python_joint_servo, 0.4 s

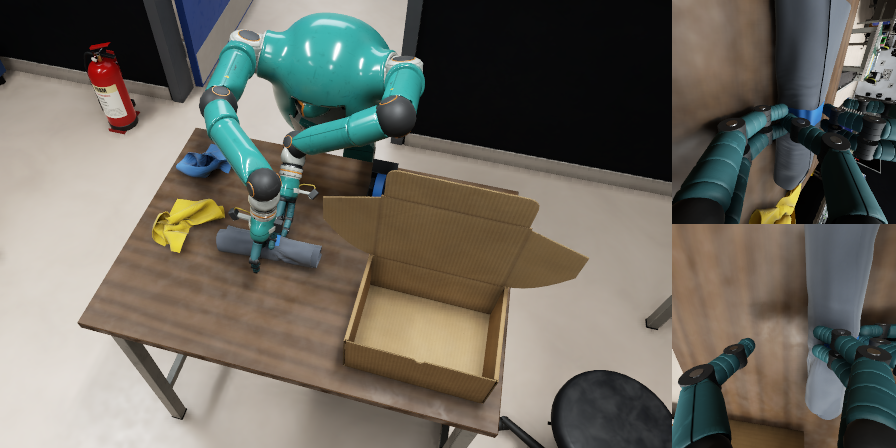R joints 133 25 -90 44 -80 88 46, 664 -2 70, 15 -8 -99, -99 -1 -15, 64, tips 0 -41 146, 12 40 147, -12 40 147. L joints 141 39 -111 119 -132 76 123, 562 6 32, 79 0 -62, 62 -1 79, 0, tips 0 4 145, 12 -4 146, -12 -2 146. Torso joints 352. Base. Camera 1329 351 1184, -58 -14 -80, -25 97 1
right.servo_j([2.316, 0.435, -1.569, 0.770, -1.398, 1.538, 0.810])
right.gripper.move(0.064)
right.move_thumb(0.000, -0.041, 0.146)
right.move_index(0.012, 0.040, 0.147)
right.move_middle(-0.012, 0.040, 0.147)
left.servo_j([2.467, 0.687, -1.935, 2.073, -2.298, 1.324, 2.144])
left.gripper.move(0.000)
left.move_thumb(0.000, 0.004, 0.145)
left.move_index(0.012, -0.004, 0.146)
left.move_middle(-0.012, -0.002, 0.146)
torso.move(0.352)
base.move(0.000, 0.000, 0.000)

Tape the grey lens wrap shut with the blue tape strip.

right.servo_j([2.316, 0.433, -1.569, 0.768, -1.398, 1.538, 0.809])
right.move_thumb(0.000, -0.042, 0.146)
left.servo_j([2.459, 0.687, -1.936, 2.047, -2.302, 1.309, 2.126])
left.move_thumb(0.000, -0.001, 0.143)
left.move_index(0.012, -0.002, 0.145)
left.move_middle(-0.012, 0.002, 0.144)
